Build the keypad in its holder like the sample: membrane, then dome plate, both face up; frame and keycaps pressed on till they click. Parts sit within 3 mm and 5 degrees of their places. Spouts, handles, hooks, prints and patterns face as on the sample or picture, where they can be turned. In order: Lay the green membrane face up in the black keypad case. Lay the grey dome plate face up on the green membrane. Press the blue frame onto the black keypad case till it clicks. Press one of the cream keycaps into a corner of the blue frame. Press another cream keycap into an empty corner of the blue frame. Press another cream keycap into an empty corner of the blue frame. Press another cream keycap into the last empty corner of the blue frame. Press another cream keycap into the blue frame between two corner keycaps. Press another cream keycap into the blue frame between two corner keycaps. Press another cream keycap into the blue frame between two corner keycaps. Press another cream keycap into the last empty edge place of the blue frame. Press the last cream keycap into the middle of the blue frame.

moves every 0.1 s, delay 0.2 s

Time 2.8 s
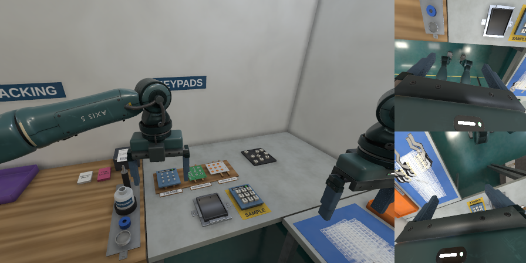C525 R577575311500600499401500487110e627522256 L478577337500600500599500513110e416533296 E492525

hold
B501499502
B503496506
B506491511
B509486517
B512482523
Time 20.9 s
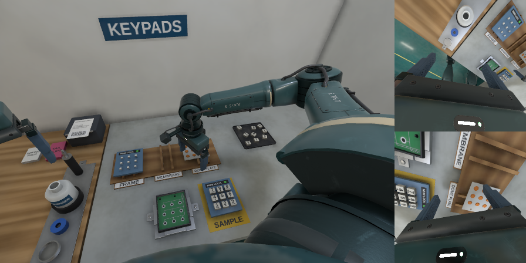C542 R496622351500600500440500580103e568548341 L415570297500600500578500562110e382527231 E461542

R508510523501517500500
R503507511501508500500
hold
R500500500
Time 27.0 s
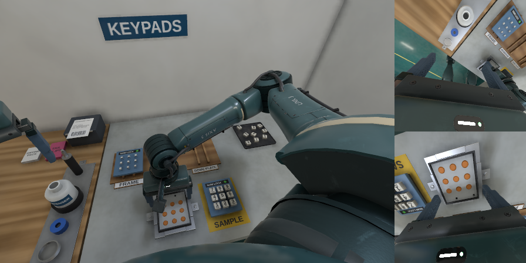C542 R479625314500600500402500478108e544552345 L415570297500600500578500562110e382527231 E461542

R458496537
R456497539
R455499540
R455500540
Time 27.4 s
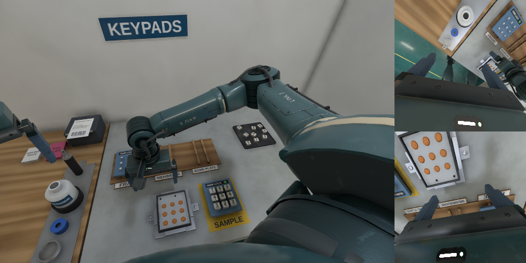C542 R463622328500600499402500478110e532551345 L415570297500600500578500562110e382527231 E461542

R456502539
R460503536
R470503527
R480503518
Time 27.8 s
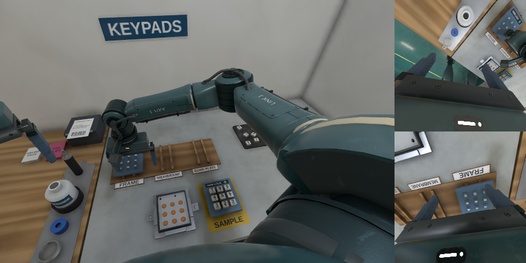C542 R446622342500600499402500478110e520552342 L415570297500600500578500562110e382527231 E461542

R490503510
hold
R500500500501500500500
hold
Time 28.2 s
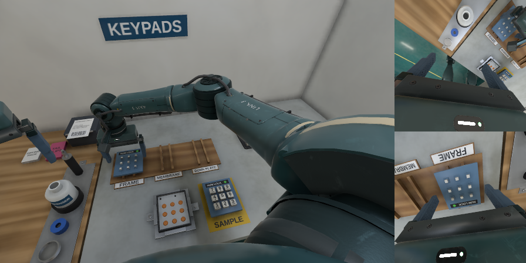C542 R437624351500600499402500478110e509553338 L415570297500600500578500562110e382527231 E461542

hold
R500508502501500500497
R500516502
R501518501
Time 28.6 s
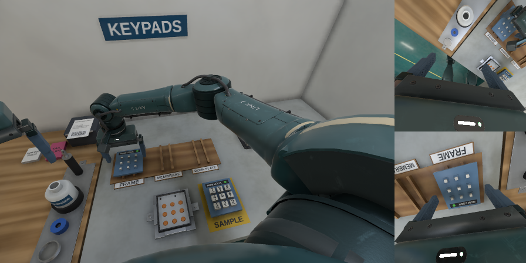C542 R437624351500600500402500478110e509553338 L415570297500600500578500562110e382527231 E461542

R501513500500500500479
R500507500
hold
hold
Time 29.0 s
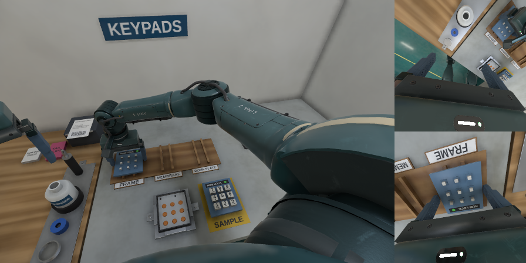C542 R437630351500600500402500478098e508556337 L415570297500600500578500562110e382527231 E461542

R500501500
R500497500
R501491499
R506485494
R514485488
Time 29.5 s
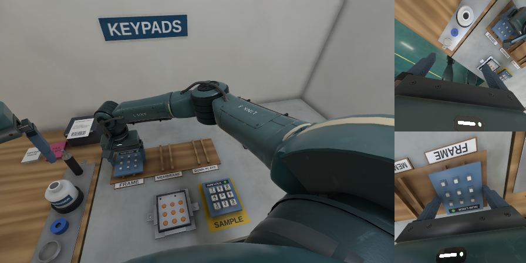C542 R437629351500600501402500478097e509555337 L415570297500600500578500562110e382527231 E461542

R526488478499500500500
R536491468
R542494463
R545497461
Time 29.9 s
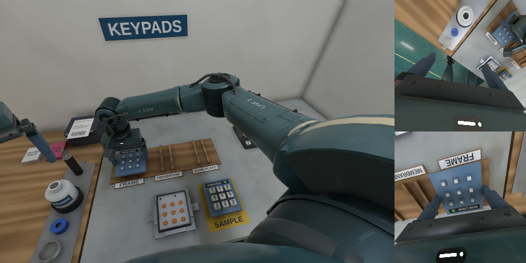C542 R445623344500600500402500478097e521552342 L415570297500600500578500562110e382527231 E461542

R545499461
R545501461e534496504
R544503462
R541504464
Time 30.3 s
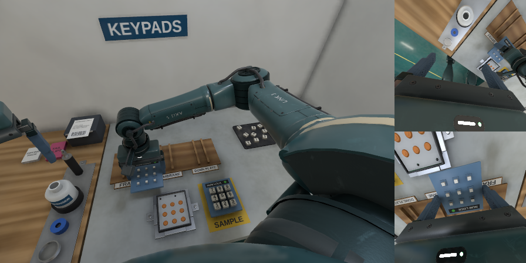C542 R464622328500600500402500478097e537550345 L415570297500600500578500562110e382527231 E461542

R532506472
R520505482
R509504491
hold
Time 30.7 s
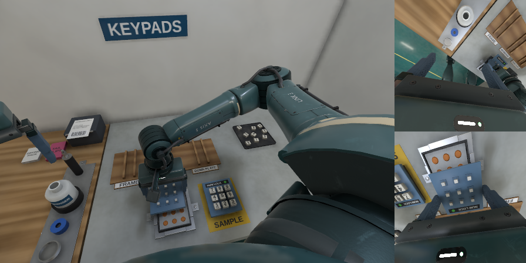C542 R479624315500600500402500478097e546551345 L415570297500600500578500562110e382527231 E461542

R500500500
hold
R500500499
R502503491
R504505484
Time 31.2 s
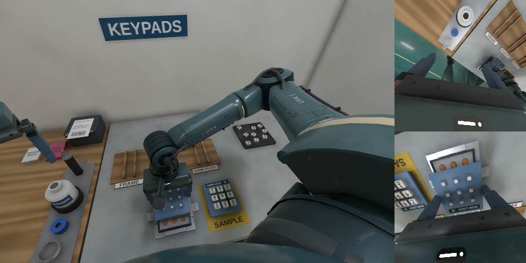C542 R480625314500600500402500478097e546552345 L415571297500600500578500562110e382527231 E461542

R504507486
R502508491
R501508496
R500507499
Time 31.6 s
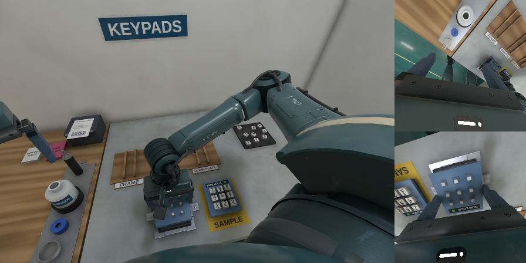C542 R482626309500600500402500478097e545554345 L415570297500600500578500562110e382527231 E461542

R500507500
R500508500
R500509500
R500512500
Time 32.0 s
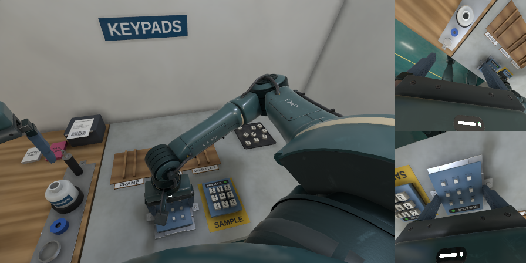C542 R482630308500600500402500478097e545555344 L415570297500600500578500562110e382527231 E461542

R501514500
R501514500
hold
hold
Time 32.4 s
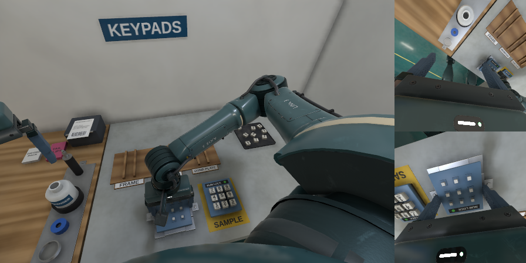C541 R481630308500600501402501478097e544556345 L415571297500600500578500562110e382527231 E461542

R500507500
R500502500499500501510
R500501500499500501509
R500499500
R500498500500500500500
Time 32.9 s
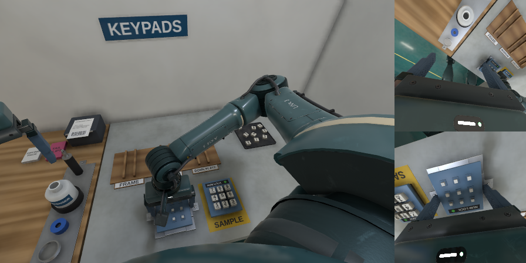C542 R482630308500600500402500478106e545556344 L415571297500600500578500562110e382527230 E461542

R500497500
R500488500
R501479501500501500504
R507479507500504500500
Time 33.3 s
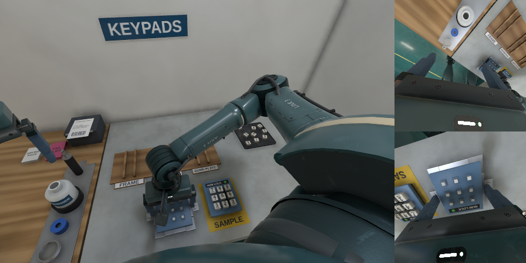C542 R482628308500600500402500478106e545555344 L415570297500600500578500562110e382527231 E461542

R515485515500507500500
R528490529500514500500
R539493540500519500500e557485490
R546496546500522500500e562486483
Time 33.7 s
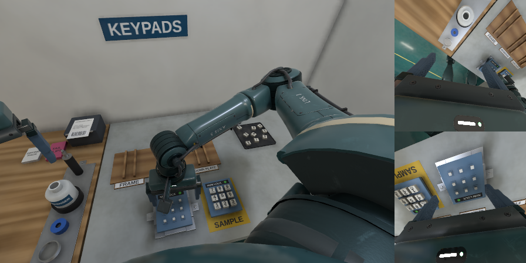C542 R486621312500600500401500485110e550551345 L415570297500600500578500562110e382527231 E461542

R548497547500523500500e558487478
R548499548500524500500
R547500547500523500500
R548500548500523499500
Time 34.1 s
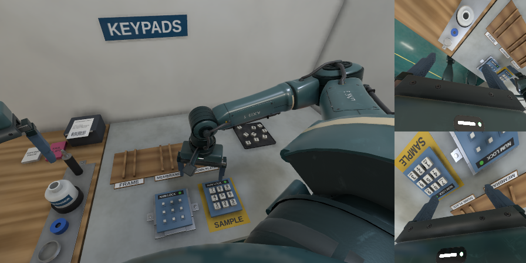C542 R508619334499600500403499523110e581544335 L415570297500600500578500562110e382527231 E461542

R548500548500523499500
R548500548500523500500
R547500547500523500500
R547500547501523499500
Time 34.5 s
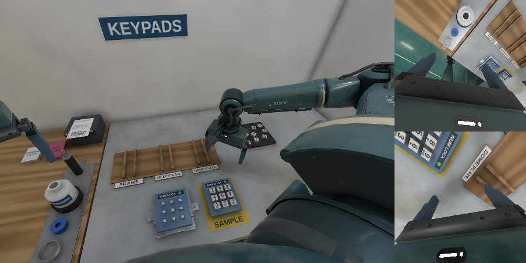C542 R528619354500600500416500554110e594542325 L415570297500600500578500562110e382527231 E461542

R548501548501524499500
R547501548501523500500
R547501548500523500500
R545503545500522500500
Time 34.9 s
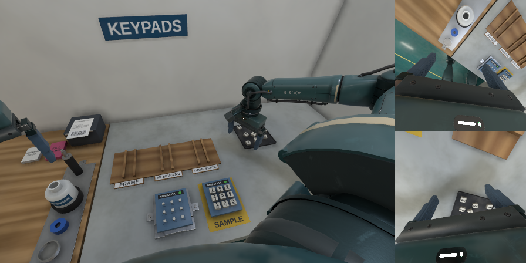C542 R548619375500600500440500580110e597541322 L415570297500600500578500562110e382527231 E461542

R542504543501521499500
R533506534501516499500
R521507521500510500500e490500510
R510505510500505500500
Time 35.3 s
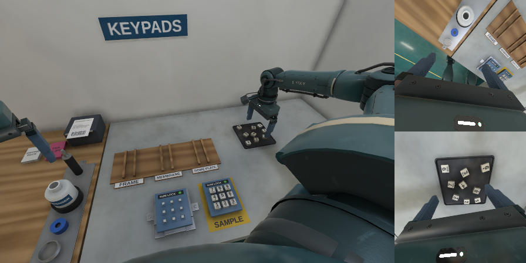C542 R566621392500600500466500594110e593543326 L415570297500600500578500562110e382527231 E461542

R503501504
hold
hold
hold
R500501499501503500460
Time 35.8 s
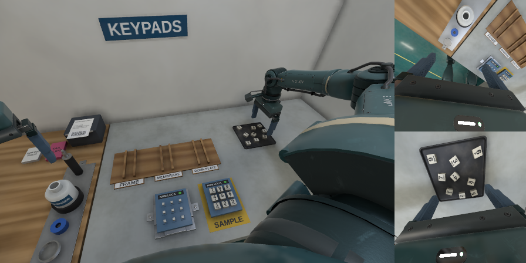C542 R568623395500600500470500595110e591543328 L415570297500600500578500562110e382527231 E461542

R502502497500506500460
R504505494500511500460
R505507492500516500500
R505507491500518500500
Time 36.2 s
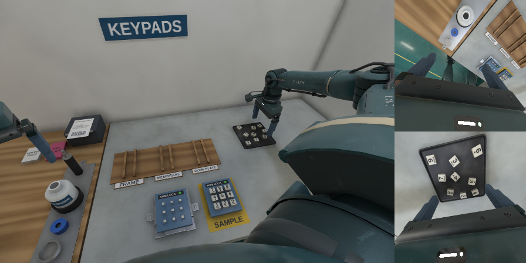C542 R569623394500600500476500597110e592543327 L415570297500600500578500562110e382527231 E461542

R506507490500518500460
R506507490500518500460
R505506491500517500460
R504505493500513500460
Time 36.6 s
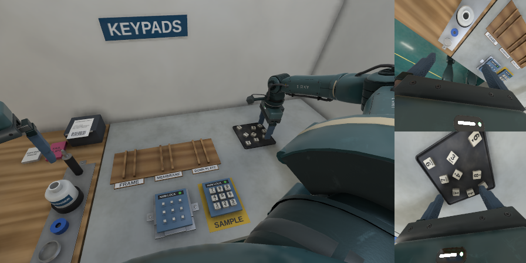C542 R571626390500600500502500600081e594543325 L415570297500600500578500562110e382527231 E461542

R503504496500509500460
R501502498500504500467
hold
hold
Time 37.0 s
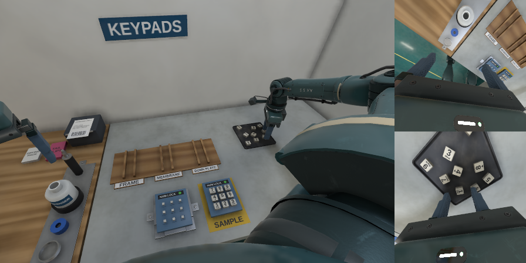C542 R573628388500600500519500598045e596543323 L415570297500600500578500562110e382527231 E461542

hold
R501504500
R501509500500501500500
R501510500
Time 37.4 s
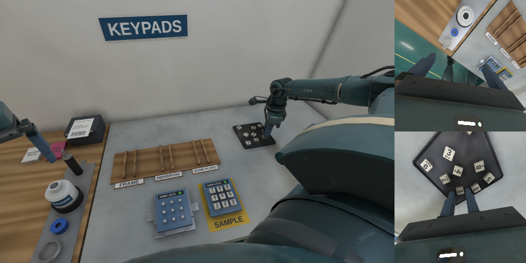C542 R573629387500600500519500598025e596543323 L415570297500600500578500562110e382527231 E461542

R500509500500500500484
hold
hold
hold
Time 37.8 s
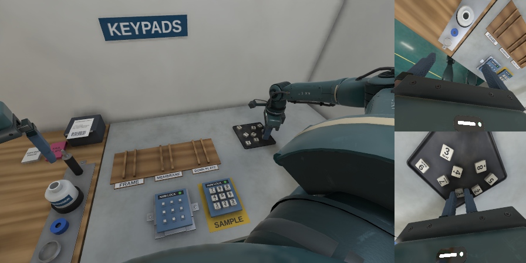C542 R573632388500600500520500598018e595543324 L415570297500600500578500562110e382527231 E461542

R500500500
R500494500
R499487499
R493481493500499500500
R485479486500498500500
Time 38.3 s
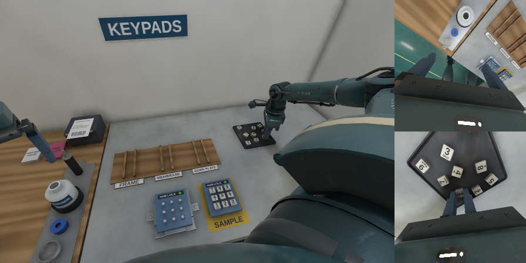C542 R573630387500600500520500598017e596543323 L415570297500600500578500562110e382527231 E461542

R473482474500497500500
R463486465500495500500
R457491459499494500500
R455495458499494501500
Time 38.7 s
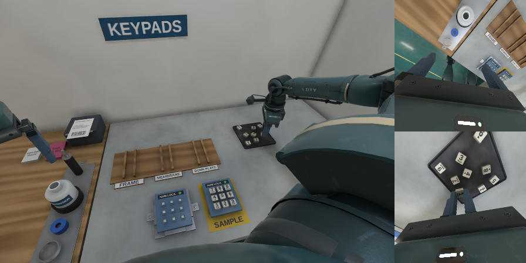C542 R564623379500600501516499599017e601541318 L415570297500600500578500562110e382527231 E461542

R455498456499494501500
R454500456500494500500
R454501457500494500500
R454501457499494500500
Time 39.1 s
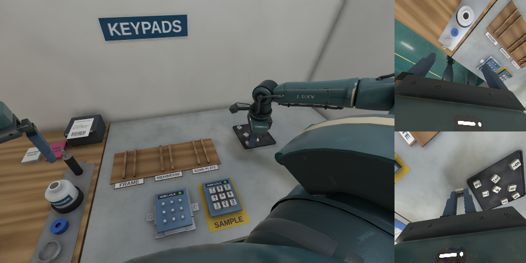C542 R546620361500600500507500600017e601540318 L415570297500600500578500562110e382527231 E461542

R455500457499494501500
R454500456499494501500e477507523
R454500457500495500500e470506527
R454500459500495500500
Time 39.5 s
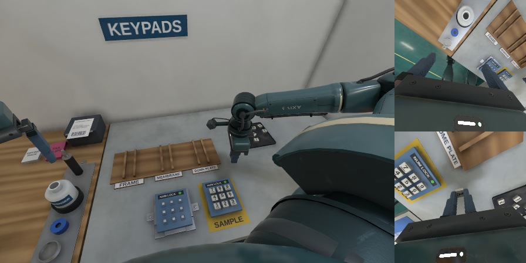C542 R529621345500600500499500600017e597542323 L415570297500600500578500562110e382527231 E461542

R451500462500494500500
R448500465499494501500
R448501462499494501500
R451502457500494500500e433511522
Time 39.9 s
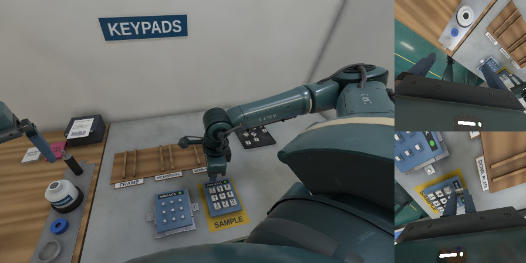C542 R509620328501600501491499600017e581546335 L415570297500600500578500562110e382527231 E461542

R456502453500494500500
R463502455500495500500
R474503464499496501500
R485504476499497501500
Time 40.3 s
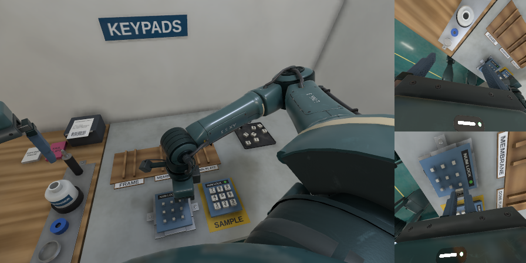C542 R486621307501600500481500598017e547553345 L415570297500600500578500562110e382527231 E461542

R493503488
hold
hold
hold
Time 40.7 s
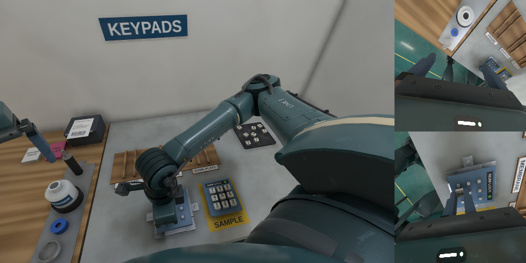C542 R481622299500600500478500598017e539555344 L415570297500600500578500562110e382527231 E461542

R496502499
R491503497
R493504498
R497504500
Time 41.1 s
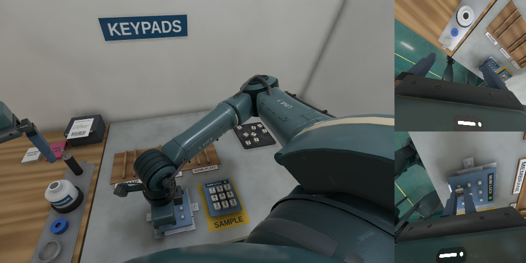C542 R479623298500600500478500598017e537556344 L415570297500600500578500562110e382527231 E461542

R500505500
R500506500
R500507500
R500508500
